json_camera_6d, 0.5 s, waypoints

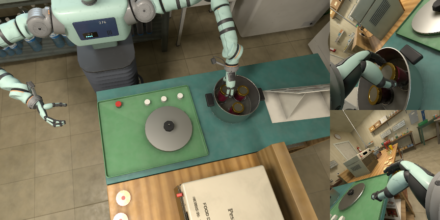R -439 16 956, 95 4 31, 8 92 -38, 66, tips 13 0 104, 18 78 106, 3 79 105. L 299 -99 1096, -1 40 92, -18 -91 39, 50, tips 12 -6 105, 17 -68 105, 3 -70 105. Base. Camera 1085, 3 -39 -92
{"right": {"position": [-0.439, 0.016, 0.956], "rotation": [0.301, -0.386, -0.872, 0.081, 0.921, -0.380], "gripper": 0.066, "thumb": [0.013, 0.000, 0.104], "index": [0.018, 0.078, 0.106], "middle": [0.003, 0.079, 0.105]}, "left": {"position": [0.299, -0.099, 1.096], "rotation": [-0.984, 0.158, -0.083, -0.178, -0.905, 0.387], "gripper": 0.050, "thumb": [0.012, -0.006, 0.105], "index": [0.017, -0.068, 0.105], "middle": [0.003, -0.070, 0.105]}, "base": [0.000, 0.000, 0.000]}

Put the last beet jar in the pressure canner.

{"right": {"position": [-0.439, 0.015, 0.956], "rotation": [0.301, -0.386, -0.872, 0.081, 0.921, -0.380], "gripper": 0.066, "thumb": [0.013, -0.001, 0.104], "index": [0.017, 0.079, 0.105], "middle": [0.003, 0.079, 0.105]}, "left": {"position": [0.298, -0.088, 1.127], "rotation": [-0.984, 0.159, -0.078, -0.177, -0.909, 0.378], "gripper": 0.036, "thumb": [0.013, -0.022, 0.103], "index": [0.018, -0.060, 0.104], "middle": [0.004, -0.061, 0.103]}, "base": [0.000, 0.000, 0.000]}
